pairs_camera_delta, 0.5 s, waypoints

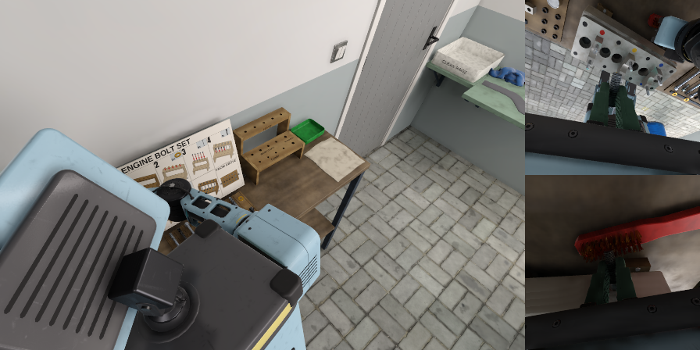R -500 303 949, 19 77 61, 61 -58 54, 11. L -549 232 694, 21 75 62, 57 -61 55, 10. Base. Camera 1002, 7 -65 -76

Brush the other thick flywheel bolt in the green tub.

R: position x=+6 y=+3 z=-1 rotation rx=-0.1 ry=+0.1 rz=-0.2 grip=-11 | L: position x=+0 y=+0 z=+0 grip=-10 | base forward=+0 left=+0 turn_left=+0.0
